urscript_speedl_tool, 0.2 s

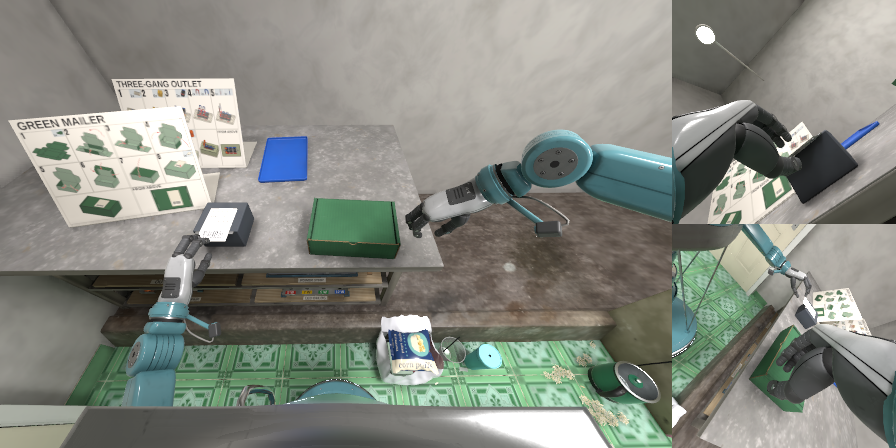R 197 375 289, 3 99 17, -100 2 6, 26, tips 15 26 124, 21 67 125, 4 67 125. L -319 461 300, -1 42 91, 0 91 -42, 29, tips 15 -25 125, 21 -68 125, 4 -69 125. Base. Head 0 50. Camera 1391, 0 77 64, 100 0 0

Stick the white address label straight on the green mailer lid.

speedl(in_tool([0.000, 0.000, 0.000, 0.00, 0.00, 0.00]), a=5) # right
rq_move(185) # right
set_thumb([0.000, 0.000, 0.000]) # right
set_index([0.000, 0.000, 0.000]) # right
set_middle([0.000, 0.000, 0.000]) # right
speedl(in_tool([0.000, -0.036, 0.088, 0.00, 0.00, 0.00]), a=5) # left
rq_move(179) # left
set_thumb([0.000, 0.000, 0.000]) # left
set_index([0.000, 0.000, 0.000]) # left
set_middle([0.000, 0.000, 0.000]) # left
set_base([0.000, 0.000, 0.00])
set_head([0.00, 0.00])
